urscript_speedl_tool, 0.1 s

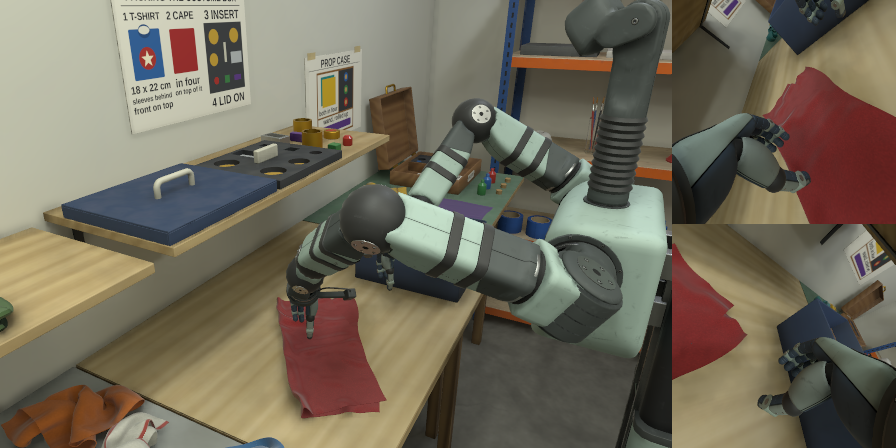R 118 609 1102, 1 100 -1, -18 1 98, 48, tips 12 9 104, 17 70 105, 4 70 106, -11 70 102. L -62 623 932, 0 100 1, 18 1 -98, 49, tips 12 -8 104, 17 -70 105, 3 -70 106, -11 -71 102. Base. Camera 693, 0 39 92, 100 0 0

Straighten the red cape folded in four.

speedl(in_tool([0.069, 0.010, 0.019, 0.00, 0.00, 0.00]), a=5) # right
rq_move(105) # right
set_thumb([0.000, 0.000, 0.000]) # right
set_index([0.000, 0.000, 0.000]) # right
set_middle([0.000, 0.000, 0.000]) # right
set_ring([0.000, 0.000, 0.000]) # right
speedl(in_tool([0.075, 0.108, -0.019, 0.15, 0.02, 0.06]), a=5) # left
rq_move(103) # left
set_thumb([0.000, 0.000, 0.000]) # left
set_index([0.000, 0.000, 0.000]) # left
set_middle([0.000, 0.000, 0.000]) # left
set_ring([0.000, 0.000, 0.000]) # left
set_base([0.000, 0.000, 0.00])
